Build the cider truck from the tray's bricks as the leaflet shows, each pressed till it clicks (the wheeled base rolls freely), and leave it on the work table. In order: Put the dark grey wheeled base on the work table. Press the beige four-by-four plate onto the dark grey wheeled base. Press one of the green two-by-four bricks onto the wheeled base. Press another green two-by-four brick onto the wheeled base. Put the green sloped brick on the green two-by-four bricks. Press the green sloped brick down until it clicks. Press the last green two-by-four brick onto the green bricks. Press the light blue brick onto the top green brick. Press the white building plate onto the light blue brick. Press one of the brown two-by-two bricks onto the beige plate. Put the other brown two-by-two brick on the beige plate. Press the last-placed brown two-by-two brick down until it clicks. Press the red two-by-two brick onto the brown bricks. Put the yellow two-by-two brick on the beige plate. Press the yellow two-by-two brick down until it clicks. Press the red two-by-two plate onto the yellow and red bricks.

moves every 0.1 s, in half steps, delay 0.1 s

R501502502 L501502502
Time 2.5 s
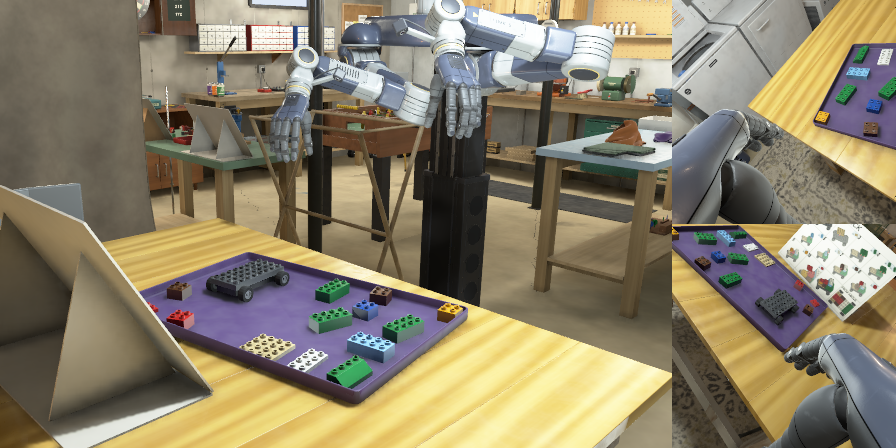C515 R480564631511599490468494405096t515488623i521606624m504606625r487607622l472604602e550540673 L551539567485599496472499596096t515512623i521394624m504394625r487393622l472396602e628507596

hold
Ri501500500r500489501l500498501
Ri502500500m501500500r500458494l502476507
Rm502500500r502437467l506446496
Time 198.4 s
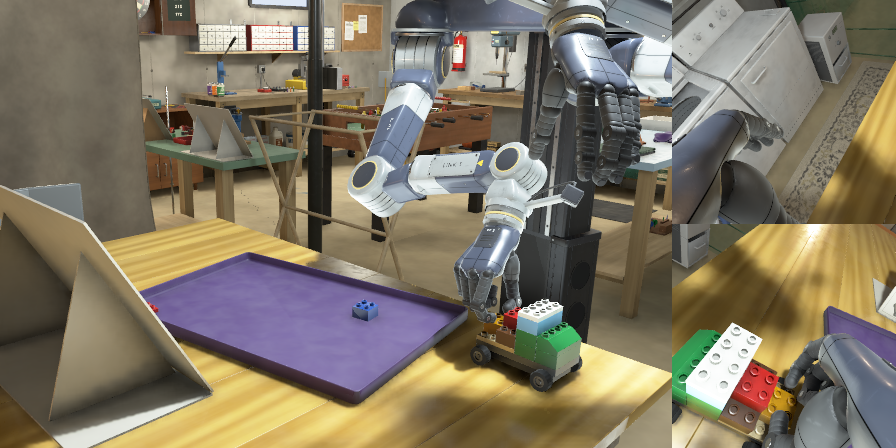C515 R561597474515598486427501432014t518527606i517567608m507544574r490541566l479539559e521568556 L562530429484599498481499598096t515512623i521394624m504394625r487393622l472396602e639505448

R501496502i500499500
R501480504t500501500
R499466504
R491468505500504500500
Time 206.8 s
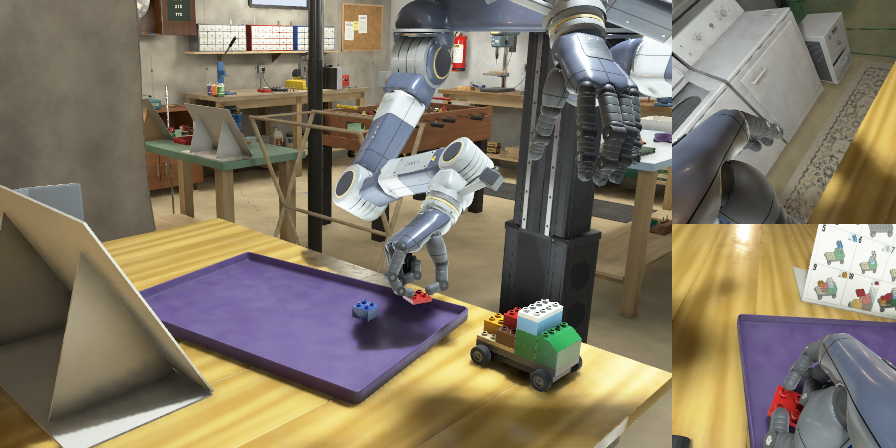C515 R537592480510594466411493456010t518529606i517565609m507544566r490542559l479540553e515574570 L562530429484599498481499598096t515512623i521394624m504394625r487393622l472396602e639505448

R584492482500472500500
R579496483499474498500
R567502487497478499500
R549508491498484501500
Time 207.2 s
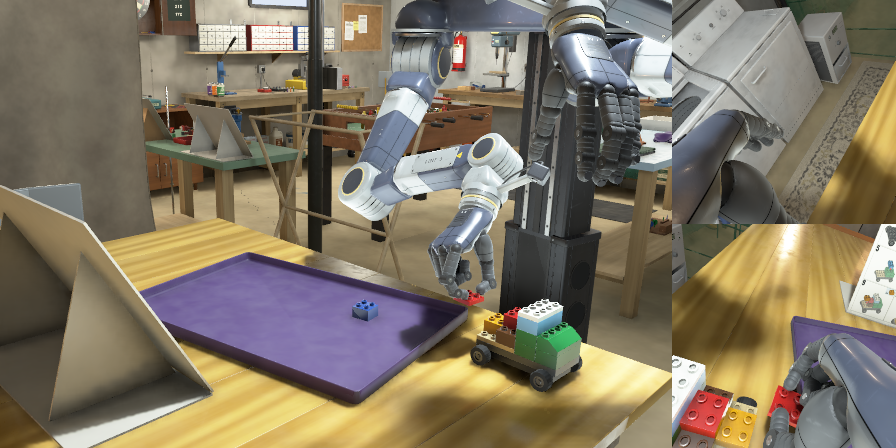C515 R555591476517594469421494439010t518529606i517565609m507544566r490542559l479540553e518572564 L562530429484599498481499598096t515512623i521394624m504394625r487393622l472396602e639505448

R529516497500492500500
R511516501499496498500e498496494
R503510503
R499504503
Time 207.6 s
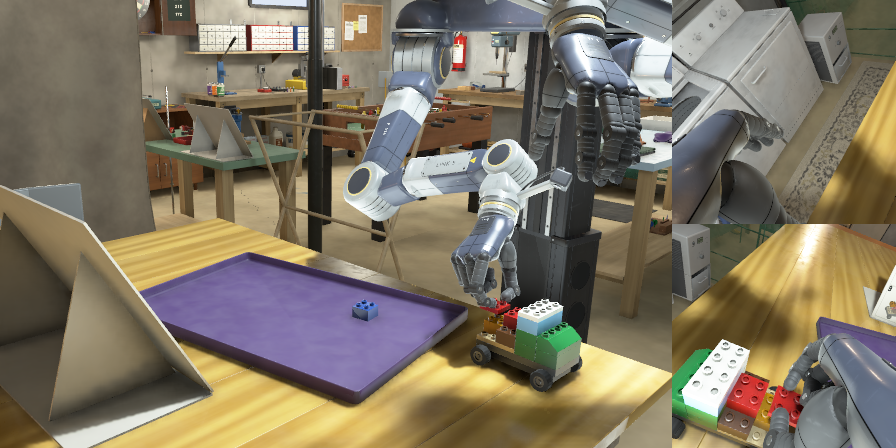C515 R561593475519593470425493434010t518529606i517565609m507544566r490542559l479541553e518572563 L562530429484599498481499598096t515512623i521394624m504394625r487393622l472396602e639505448

hold
hold
R506504498501500502500
R511508494502500506500
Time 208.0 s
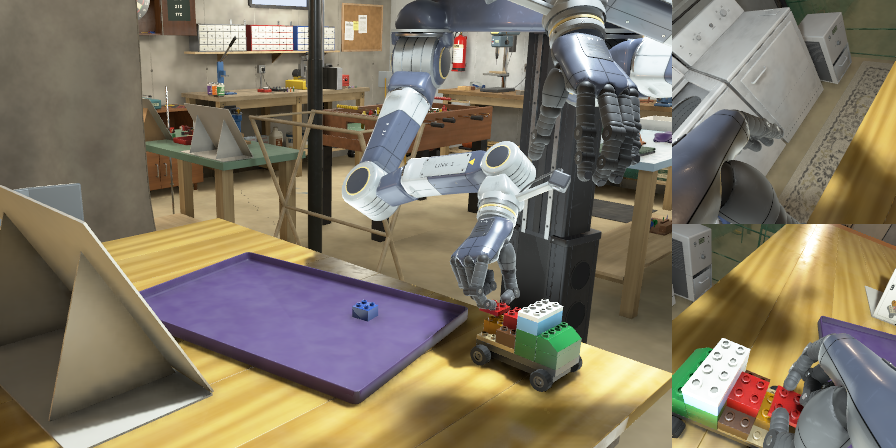C515 R561594474518594470425493434010t518529606i517565609m507544566r490542559l479540553e519571562 L562530429484599498481499598096t515512623i521394624m504394625r487393622l472396602e639505448

R511508494
R506506498
R503504501
R499506503
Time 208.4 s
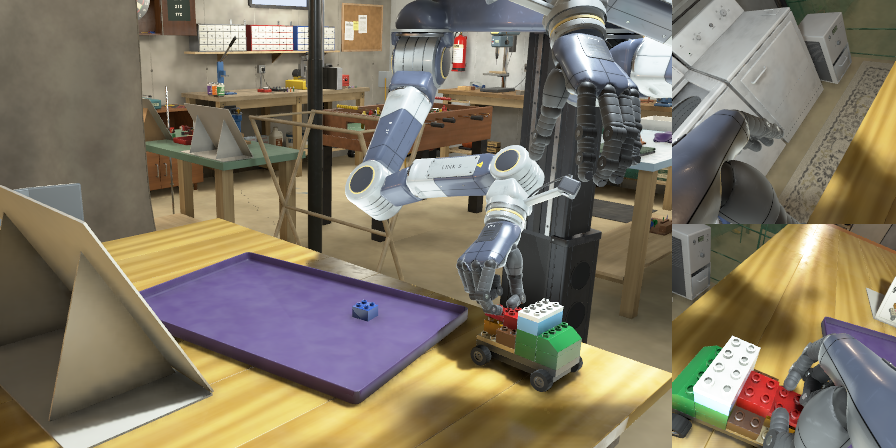C515 R563595473517594470425492434010t518529606i517565609m507544566r490542559l479540553e520571560 L562530429484599498481499598096t515512623i521394624m504394625r487393622l472396602e639505448

R499510503
R501510504
R501508504
hold
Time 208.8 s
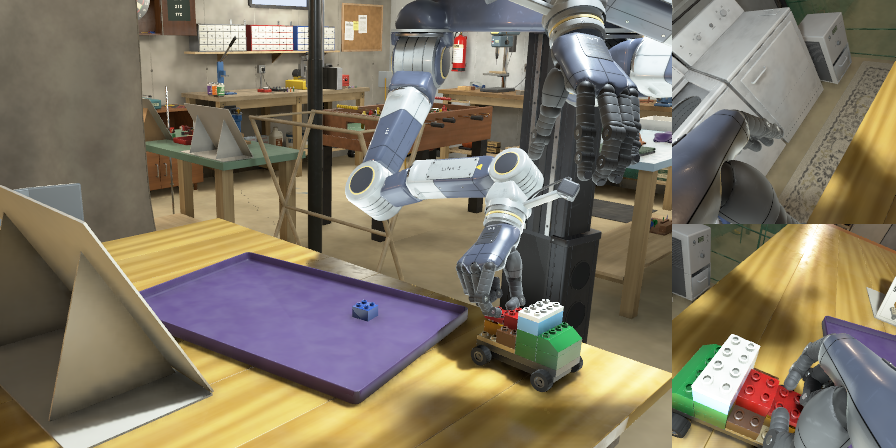C515 R562596473517594470426492434010t518530606i517565608m507544566r490542559l479540553e520571561 L562530429484599498481499598096t515512623i521394624m504394625r487393622l472396602e639505448

Rt500504499i501494498r500500499
Rm500500498r500501498l500501499
Rt500506498i502492497
R499512503503502495500t500510496i502488495
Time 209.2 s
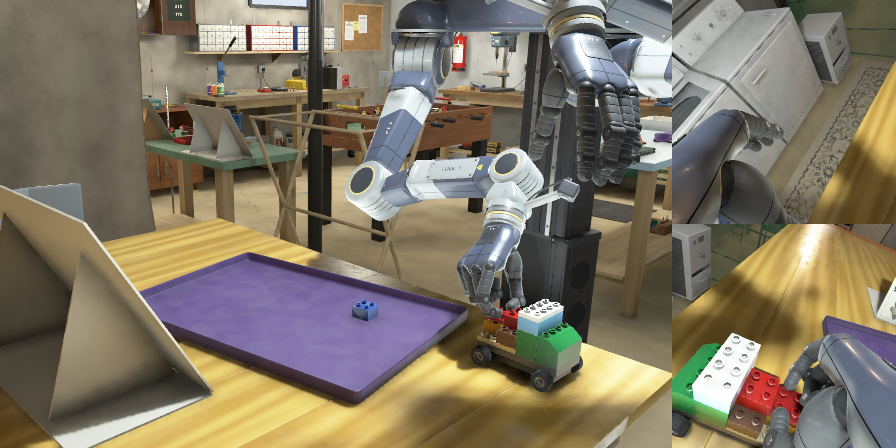C515 R562596473517594470426492434010t518529606i518565608m507544565r490542557l478541553e520571561 L562530429484599498481499598096t515512623i521394624m504394625r487393622l472396602e639505448

R499520503506502492500t501513494i503486493m500501499l500500499
R499526503508502491500i502486493
R499530504506502494500m500501499r499501499
R499530504
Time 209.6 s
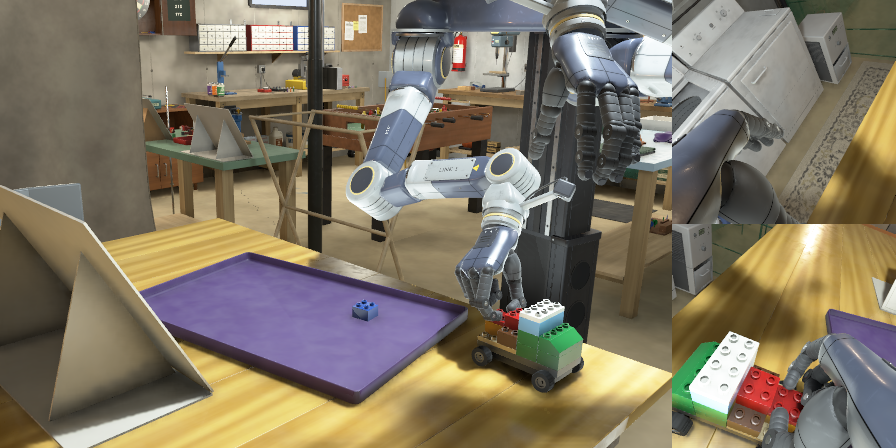C515 R563597473522594472425498434011t519529605i518565607m507545564r490543557l478541552e520571561 L562530429484599497481499598096t515512623i521394624m504394625r487393622l472396602e639505448

R499526504
R499516504503500503500
R499506504501500504500
R499504504
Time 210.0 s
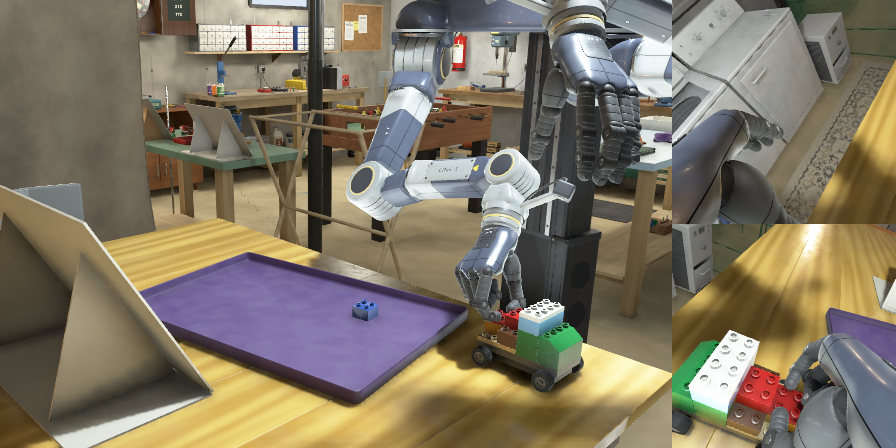C515 R563597473521594472425497434011t519529606i518565608m507545563r489543557l478541552e520571561 L562530429484599498481499598096t515512623i521394624m504394625r487393622l472396602e639505448

R499506504501502502500
R499506504
hold
R501506504500500500500
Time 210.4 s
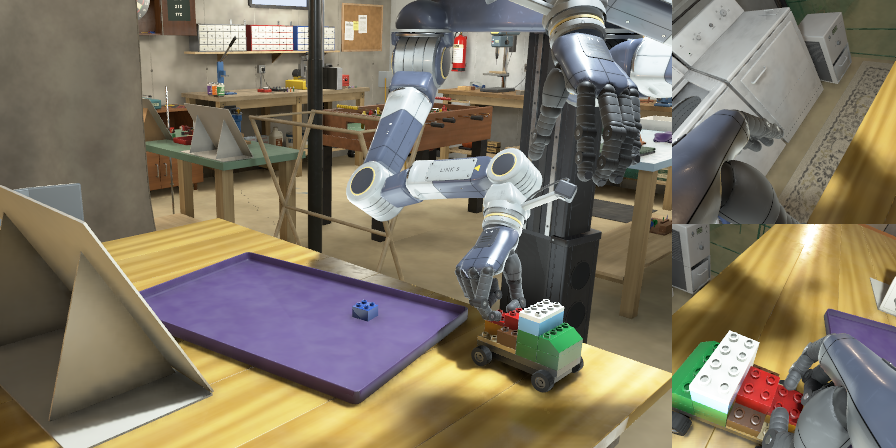C515 R562597473520594472424497435011t518529606i517565608m507545563r489543557l478541552e521571561 L562530429484599498481499598096t515512623i521394624m504394625r487393622l472396602e639505448

hold
hold
hold
hold
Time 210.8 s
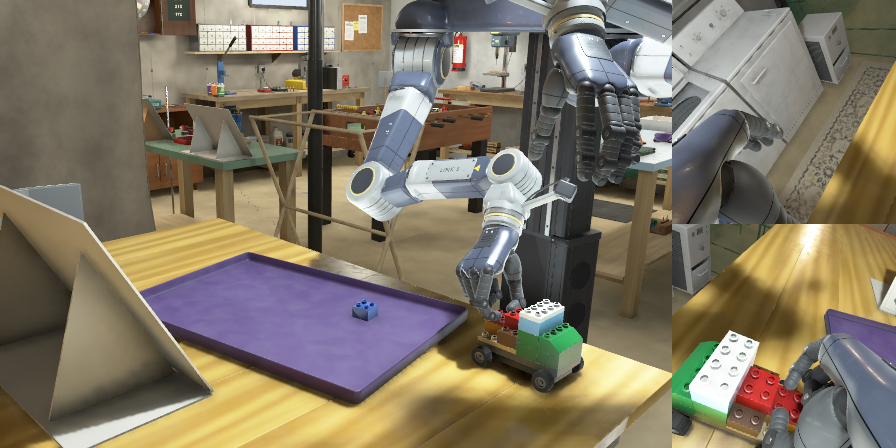C515 R563597473520594472424497435011t518529606i517565608m507545563r489543557l478541552e521571561 L562530429484599498481499598096t515512623i521394624m504394625r487393622l472396602e639505448

R499504504t500510496i502489495
R499502504t500503499i501496499
R501500502t500499500i500501500
R501496502t500497501i500502500
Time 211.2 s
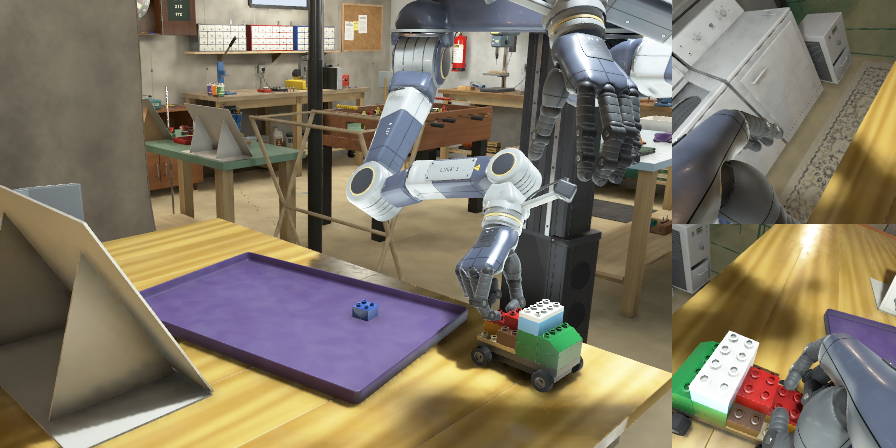C515 R562597473520594473424497435011t518529606i518564608m507545563r489543557l478541552e521571561 L562530429484599498481499598096t515512623i521394624m504394625r487393622l472396602e639505448

R501480504t499496500i499504500
R500462506t499493501i499507500m500499503r500499502l500500502e492482482
R499450515t499495500m500499506r501497504l500499504
R496442527m500498507r500499503l500499503
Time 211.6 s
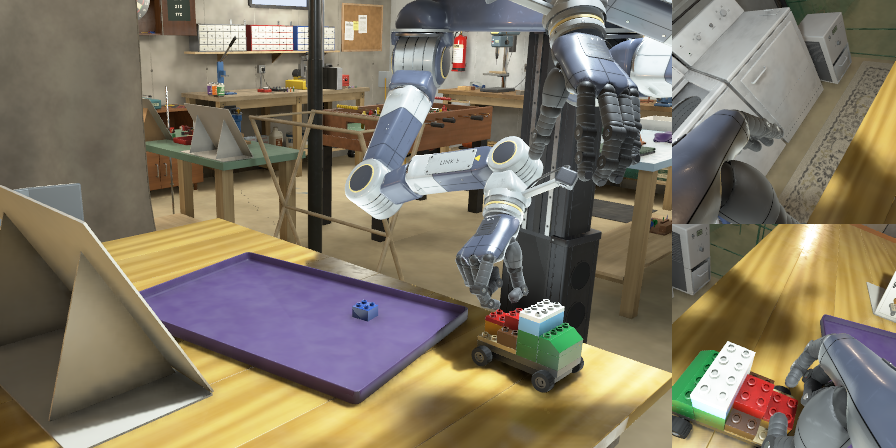C515 R562589474520594472424497435020t517523607i517571608m507544566r490542558l478541553e519569559 L562530429484599498481499598096t515512623i521394624m504394625r487393622l472396602e639505448

R494434542m500499507r501497504l501498504
R494428554r500498503l501499504
R495432556m499500503r500498503e487484485
R493440551r500500502
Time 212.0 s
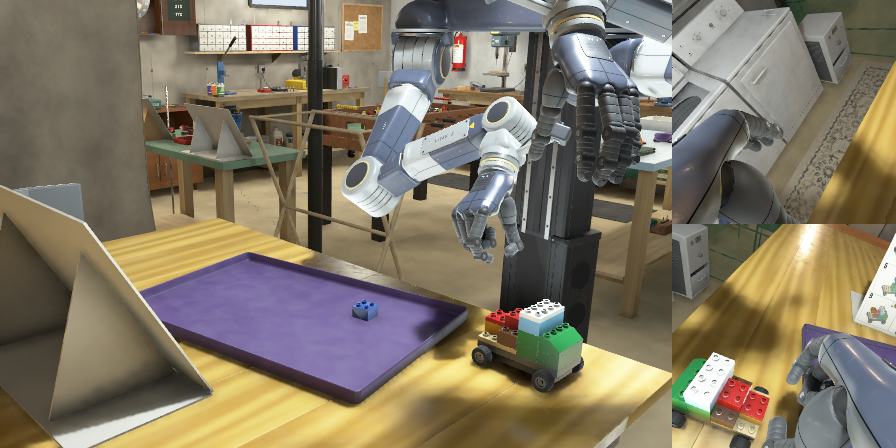C515 R561574484520594472424497435021t517522607i517572608m506543573r490539563l478539558e517568558 L562530429484599498481499598096t515512623i521394624m504394625r487393622l472396602e639505448

R494454540r500500502l500500501
R496466528
R501482516r500501501
Rm500500501r500501501
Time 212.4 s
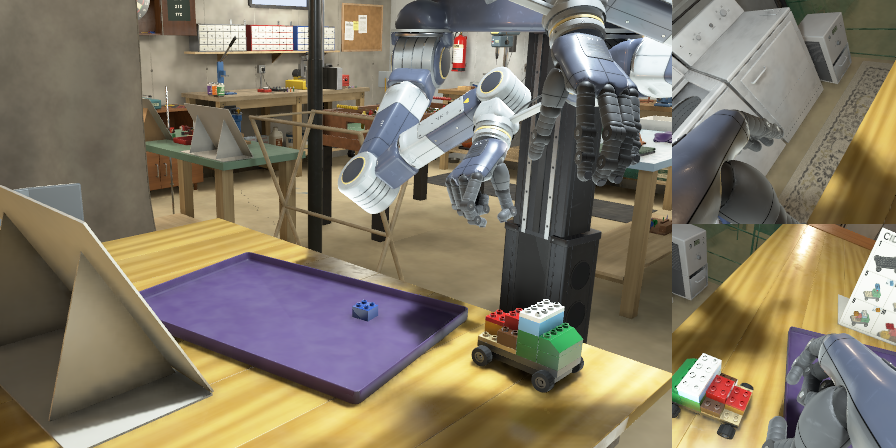C515 R560566490520594472424497435021t517522607i517572608m506543574r490539565l478539559e517566556 L562530429484599498481499598096t515512623i521394624m504394625r487393622l472396602e639505448

Rr500501501
hold
R499502503
hold
hold
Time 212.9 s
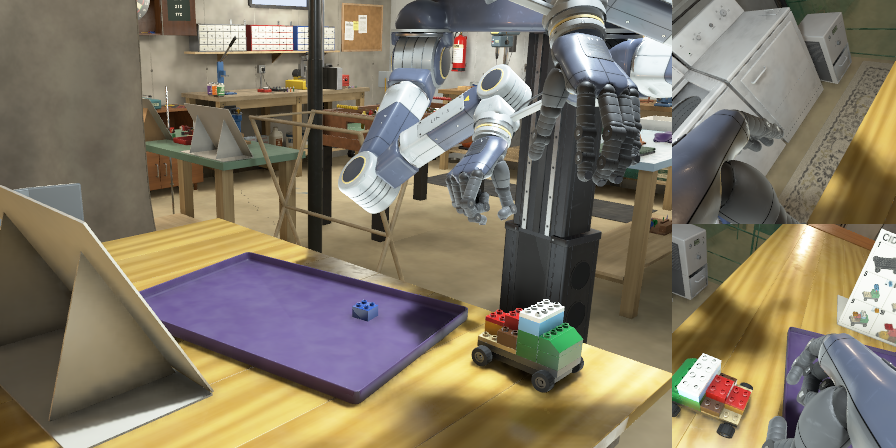C515 R560566490520594472424497435021t517522607i517572608m506543574r490540566l478539559e517566556 L562530429484599498481499598096t515512623i521394624m504394625r487393622l472396602e639505448

hold
hold
hold
hold
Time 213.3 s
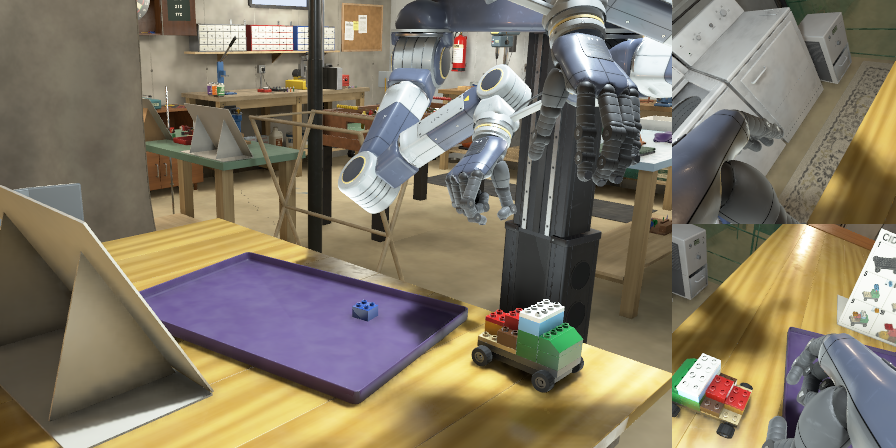C515 R560566490520594472424497435021t517522607i517572608m506543574r490540566l478539559e517566556 L562530429484599498481499598096t515512623i521394624m504394625r487393622l472396602e639505448

hold
hold
hold
hold
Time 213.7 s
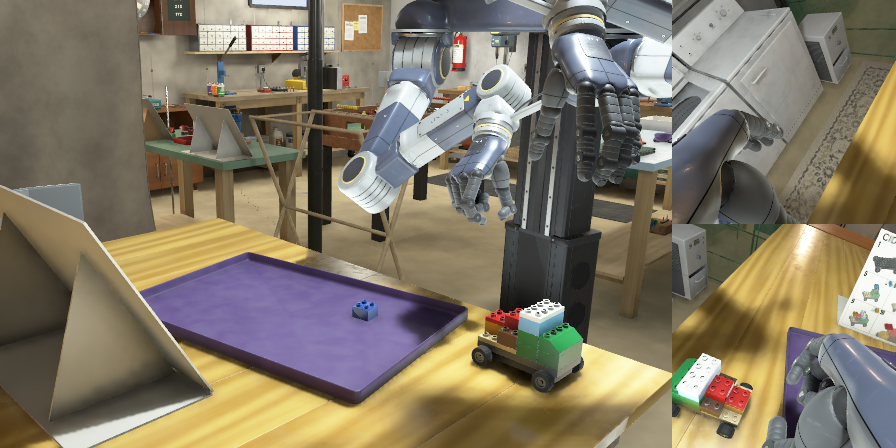C515 R560566490520594472424497435021t517522607i517572608m506543574r490540566l478539559e517566556 L562530429484599498481499598096t515512623i521394624m504394625r487393622l472396602e639505448

done
